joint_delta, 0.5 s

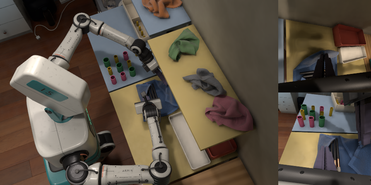R joints 84 22 -105 100 84 -27 -3, 439 125 66, 10 72 -69, 99 -15 0, 4. L joints 96 51 -108 97 -78 39 -133, 568 144 107, 35 -51 -79, 1 -84 54, 4. Torso joints 302. Base. Camera 267 -600 1515, 9 46 -88, 93 -35 -9

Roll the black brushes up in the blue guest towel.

R488512529487595483371501 L578522485601422560622496 B500500500
